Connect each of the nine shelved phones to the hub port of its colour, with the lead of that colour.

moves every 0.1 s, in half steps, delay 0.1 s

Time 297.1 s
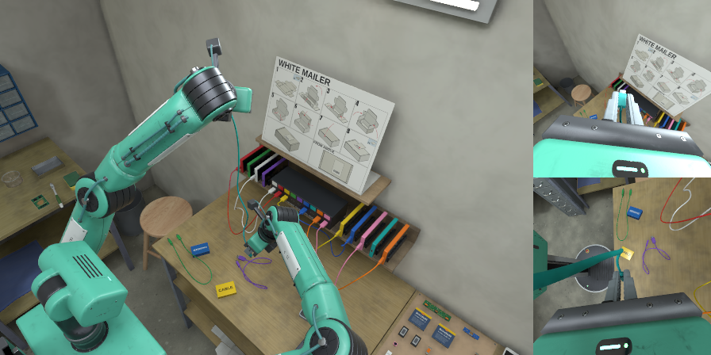C544 R482739417455588516557514581007e528681318 L479616433509557581599504486015e406648393

R511500497502492493500 L496500501
R523502495502488487500 L499510501
R536504491503484483500e496494498 L503524503500504500500
R546508490503478477500 L510546505500508500500
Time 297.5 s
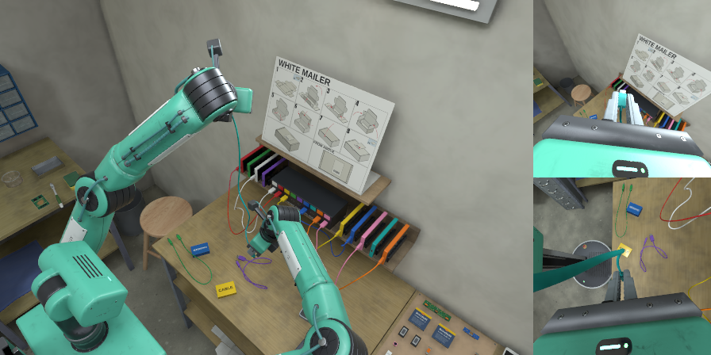C544 R486740416459590515553511584007e528681318 L479617433509557582599504487015e405648394

R550508489505474473500 L515568508500510497500e454486560
R554506487505472473500 L522586509499512499500e457492565
R555506489505474473500 L525596509499514499500e470500567
R555506489505474473500 L529600508499514499500e480508563
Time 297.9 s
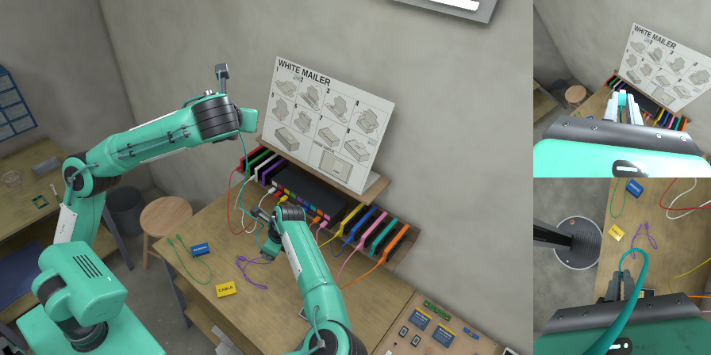C544 R497742414473596512537499593007e527680316 L483631435515557581598504480015e395644407

R555506489505474473500 L528600509499514499500e488514558
R555506489505474473500 L529600511499514499500e494518555
R553506489506474475500 L528598509500514500500e500520550
R554504490506472475500 L528600509500514500500e506524547
